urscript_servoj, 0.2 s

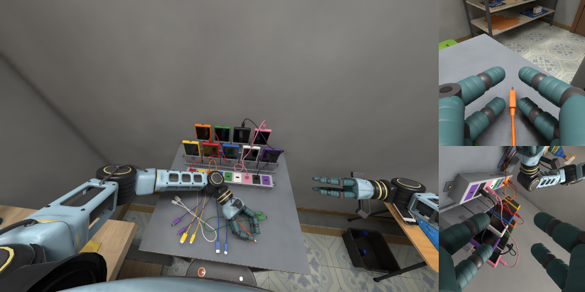R joints 22 76 -48 80 162 -80 -152, 411 -310 148, 9 97 -21, -58 22 78, 42, tips 19 -29 131, 19 29 132, -19 29 131, -19 -29 131. L joints 54 22 -99 83 138 -57 -17, 258 -88 36, -63 -70 -34, -74 67 0, 12, tips 19 14 131, 19 -14 131, -19 -14 131, -19 14 131. Torso joints 741. Base. Camera 131 8 619, 66 9 -75, 13 -99 0
servoj([0.3797, 1.3270, -0.8326, 1.3943, 2.8310, -1.3901, -2.6604]) # right
rq_move(158) # right
set_thumb([0.019, -0.029, 0.131]) # right
set_index([0.019, 0.029, 0.132]) # right
set_middle([-0.019, 0.029, 0.131]) # right
set_ring([-0.019, -0.029, 0.131]) # right
servoj([0.9428, 0.3904, -1.7228, 1.4451, 2.4091, -0.9933, -0.2922]) # left
rq_move(227) # left
set_thumb([0.019, 0.014, 0.131]) # left
set_index([0.019, -0.014, 0.131]) # left
set_middle([-0.019, -0.014, 0.131]) # left
set_ring([-0.019, 0.014, 0.131]) # left
set_torso([0.741])
set_base([0.000, 0.000, 0.0000])

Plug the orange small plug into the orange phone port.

set_thumb([0.019, -0.030, 0.131]) # right
set_index([0.019, 0.030, 0.131]) # right
servoj([0.9473, 0.3901, -1.7203, 1.4271, 2.4108, -1.0110, -0.2910]) # left
